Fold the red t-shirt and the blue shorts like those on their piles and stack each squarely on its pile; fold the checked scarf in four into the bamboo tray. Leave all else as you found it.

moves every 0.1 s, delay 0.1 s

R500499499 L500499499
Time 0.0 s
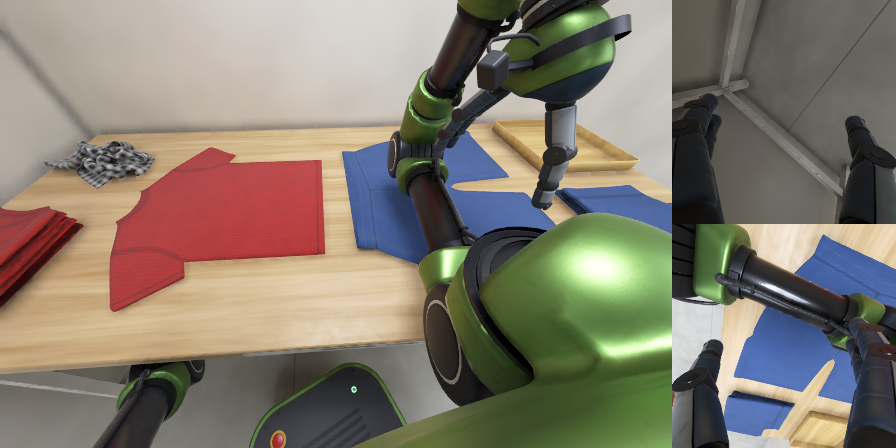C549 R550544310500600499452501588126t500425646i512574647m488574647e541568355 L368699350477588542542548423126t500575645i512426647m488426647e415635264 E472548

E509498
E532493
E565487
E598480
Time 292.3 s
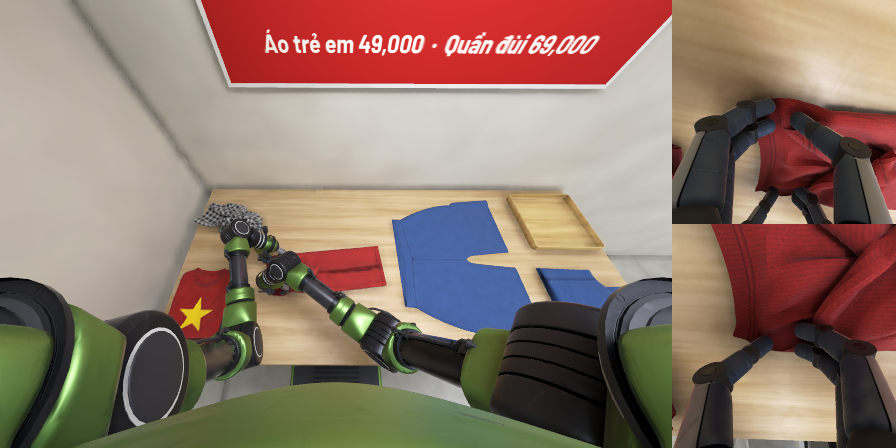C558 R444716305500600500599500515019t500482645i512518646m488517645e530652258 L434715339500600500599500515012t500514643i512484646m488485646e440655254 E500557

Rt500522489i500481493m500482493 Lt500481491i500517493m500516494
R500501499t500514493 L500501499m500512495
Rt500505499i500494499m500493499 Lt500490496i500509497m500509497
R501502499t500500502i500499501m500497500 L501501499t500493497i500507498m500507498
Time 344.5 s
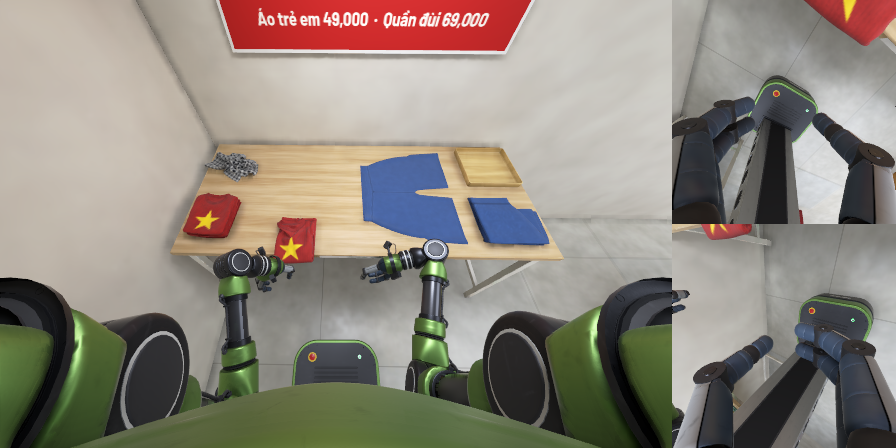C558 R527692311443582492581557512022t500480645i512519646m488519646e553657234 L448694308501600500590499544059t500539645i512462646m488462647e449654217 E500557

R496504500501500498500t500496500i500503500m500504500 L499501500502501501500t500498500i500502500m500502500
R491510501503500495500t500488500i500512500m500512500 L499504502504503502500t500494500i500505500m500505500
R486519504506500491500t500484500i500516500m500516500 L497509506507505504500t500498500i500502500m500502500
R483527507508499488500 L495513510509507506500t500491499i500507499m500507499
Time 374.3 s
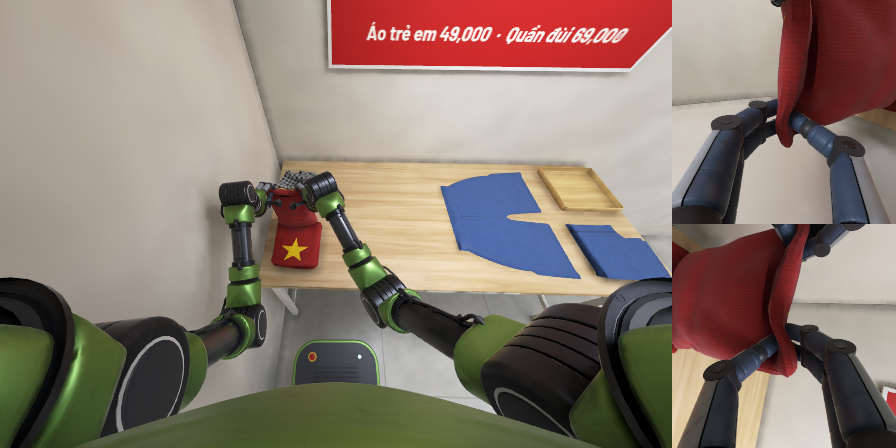C558 R465660384451548573473412540002t500488646i512507647m488507648e530643280 L436661384510548587494587452002t500512645i512492648m488493647e441652265 E500557

R501498532499500499500 L500498531
R501504532 L500504532
R501510526500500500500 L501510526
R501515517 L501515518
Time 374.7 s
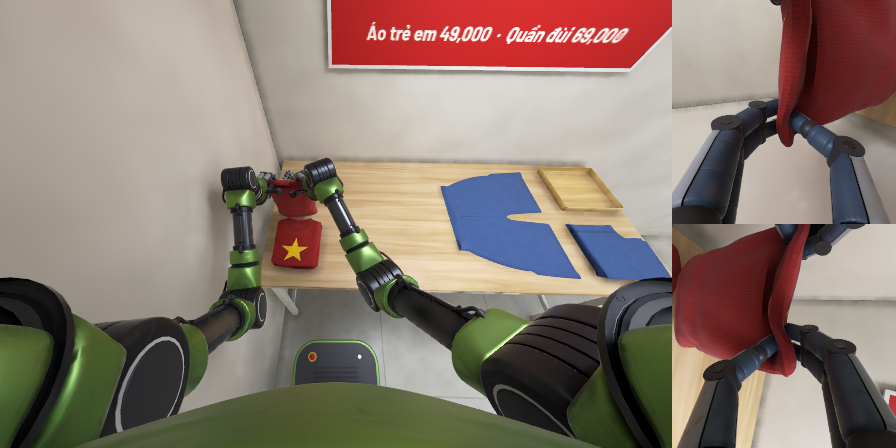C558 R465659394452550572473413541002t500488646i512507647m488507648e528638288 L436659394510550586494587451002t500512645i512492648m488493647e440649275 E500557

R501520509501500501500 L501520509501500500500
R501523503 L501523503
R501523500 L501523500
R501519499501500500500 L501519499501500500500
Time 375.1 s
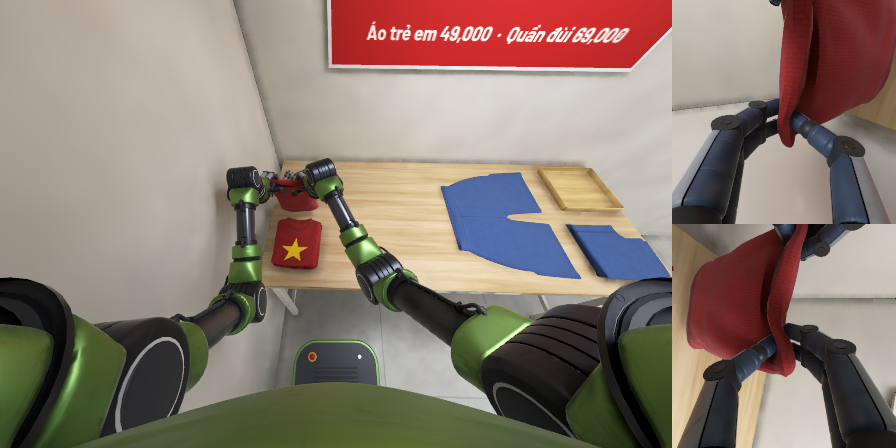C558 R465665399452549573473413541002t500488646i512507647m488507648e527636290 L436665399510549586494587451002t500512645i512492648m488493647e440648277 E500557

R502513499 L501512499
hold
R501502499
hold
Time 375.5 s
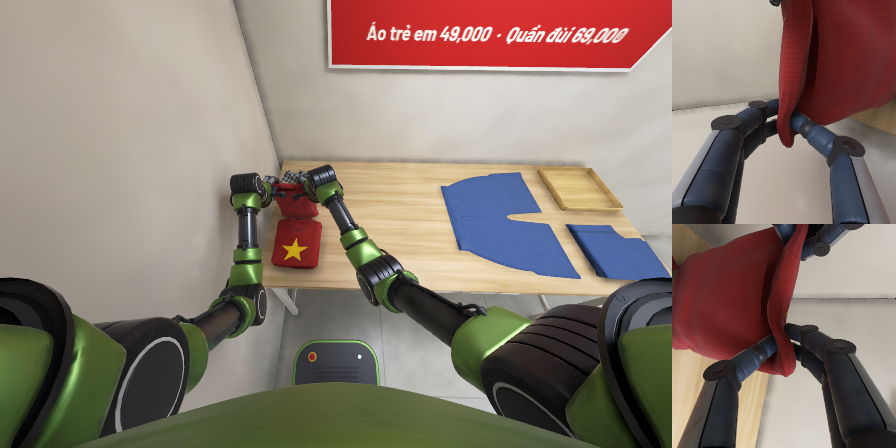C558 R465670399452548573473412540002t500488646i512507647m488507648e528637290 L436670399510549587494587452002t500512645i512492648m488493647e441649275 E500557

hold
hold
hold
hold
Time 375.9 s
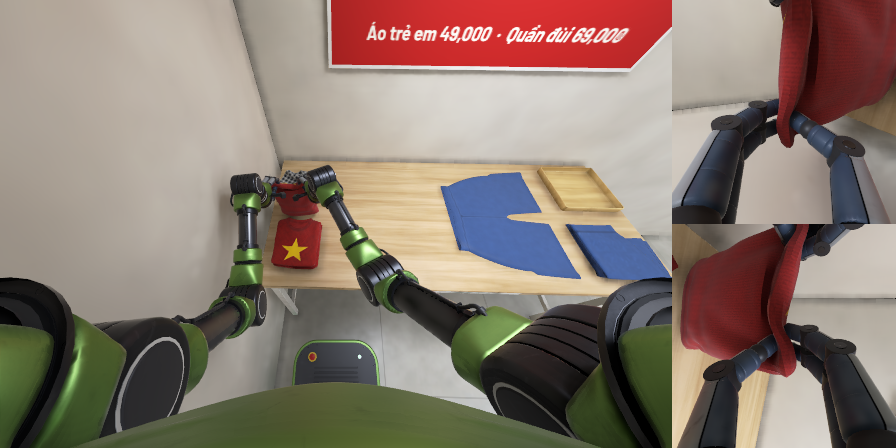C558 R465670399452548573473412540002t500488646i512507647m488507648e528637290 L436671399510549587494587452002t500512645i512492648m488493647e441649275 E500557

hold
hold
hold
hold
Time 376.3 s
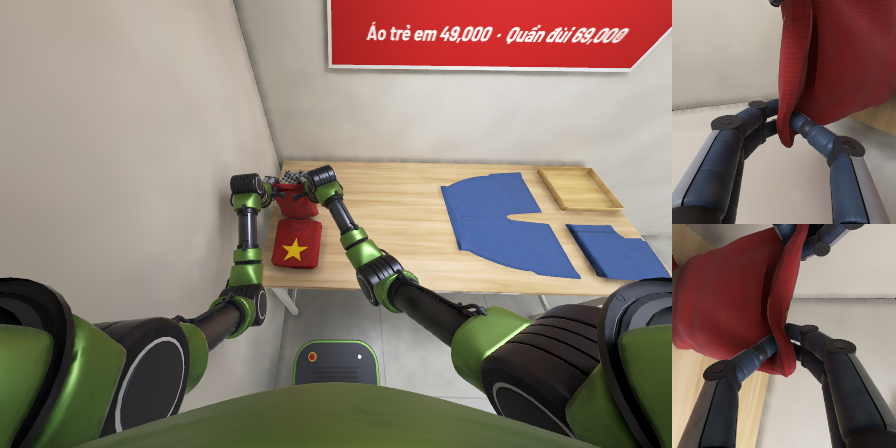C558 R465670399452548573473412540002t500488646i512507647m488507648e528637290 L436671399510549587494587452002t500512645i512492648m488493647e441649275 E500557

hold
hold
hold
hold
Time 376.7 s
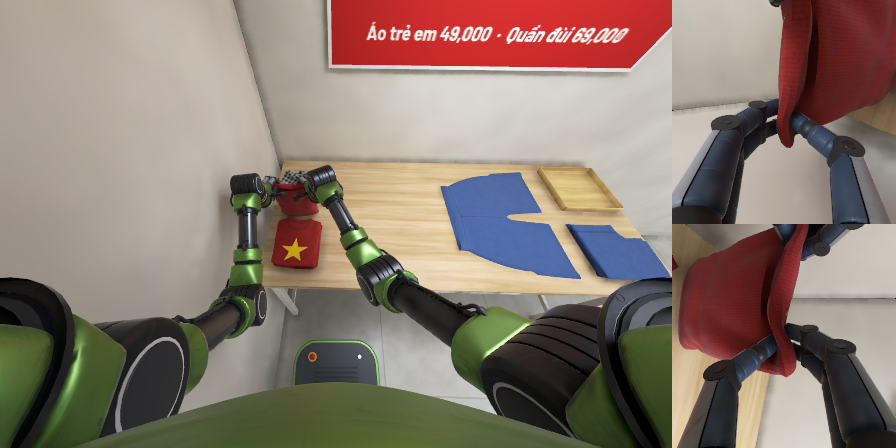C558 R465670399452548573473412540002t500488646i512507647m488507648e528637290 L436670399510549587494587452002t500512645i512492648m488493647e441649275 E500557

hold
hold
hold
R501503497 L501503498
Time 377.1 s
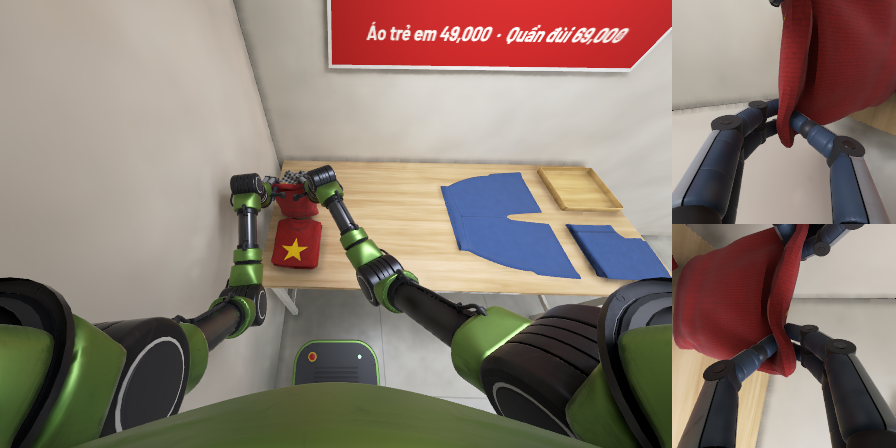C558 R465670399452548573473412540002t500488646i512507647m488507648e528637290 L436670399510549587494587452002t500512645i512492648m488493647e441649275 E500557

R501507496501500501500 L501507496
R501513492 L501512493501500500500
R501516489 L501515489
R501514484501500501500 L500514485502500500500
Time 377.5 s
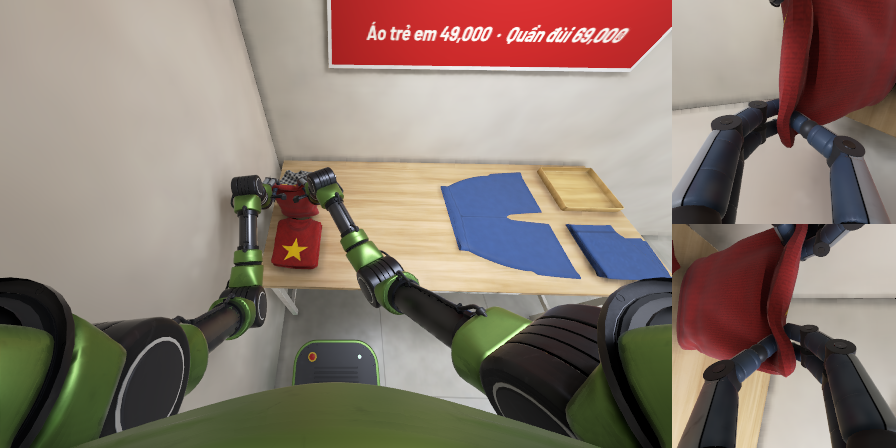C558 R465672398452548573474412540002t500488646i512507647m488507648e528638289 L436673398510548587494588452002t500512645i512492648m488493647e441649274 E500557

R502511480 L500511480
R502507475501500501500 L501506475502500500500
R502504471 L502503471
R502502468501500501500 L502501468
